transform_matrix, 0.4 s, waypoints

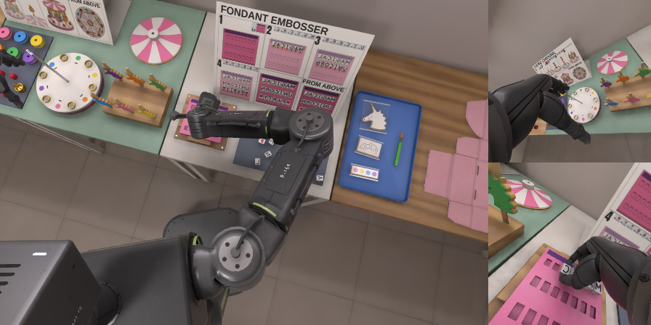R 518 -152 35, 11 22 -97, 90 -44 1, 10, tips 12 24 104, 13 55 105, 5 38 53, -9 35 47, -18 35 43. L 511 205 349, 0 0 -100, -100 0 0, 81, tips 13 10 103, 18 -89 104, 3 -90 105, -11 -90 102, -24 -88 86. Base. Camera 140 -239 909, 20 -2 -98, -17 -99 -1
right matrix: 0.421 0.900 0.114 0.518 0.873 -0.437 0.219 -0.152 0.247 0.008 -0.969 0.035; gripper: 0.010; thumb: 0.012 0.024 0.104; index: 0.013 0.055 0.105; middle: 0.005 0.038 0.053; ring: -0.009 0.035 0.047; little: -0.018 0.035 0.043
left matrix: 0.000 -1.000 -0.002 0.511 -1.000 0.000 0.000 0.205 0.000 0.002 -1.000 0.349; gripper: 0.081; thumb: 0.013 0.010 0.103; index: 0.018 -0.089 0.104; middle: 0.003 -0.090 0.105; ring: -0.011 -0.090 0.102; little: -0.024 -0.088 0.086
base: 0.000 0.000 0.000

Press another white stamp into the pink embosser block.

right matrix: 0.400 0.911 0.100 0.506 0.889 -0.412 0.201 -0.180 0.225 0.009 -0.974 0.064; middle: 0.005 0.037 0.055; ring: -0.009 0.034 0.048; little: -0.018 0.035 0.042
left matrix: 0.000 -1.000 -0.002 0.511 -1.000 0.000 0.001 0.205 -0.001 0.002 -1.000 0.350
